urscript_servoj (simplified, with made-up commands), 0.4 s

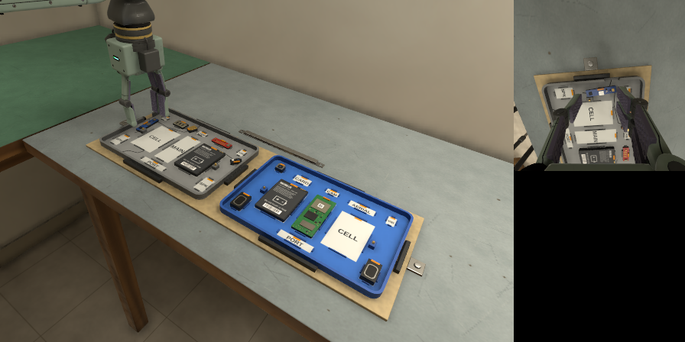R joints -62 106 91 90 73 90 -94, 751 153 41, -1 0 -100, 91 -41 -1, 57. Torso joints 587. Camera 219 -205 381, 77 16 -62, 26 -96 7
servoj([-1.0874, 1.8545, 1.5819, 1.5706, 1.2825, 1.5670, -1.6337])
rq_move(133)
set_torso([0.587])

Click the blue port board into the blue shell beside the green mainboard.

servoj([-1.0507, 1.8229, 1.5550, 1.5199, 1.3039, 1.6635, -0.9708])
rq_move(199)
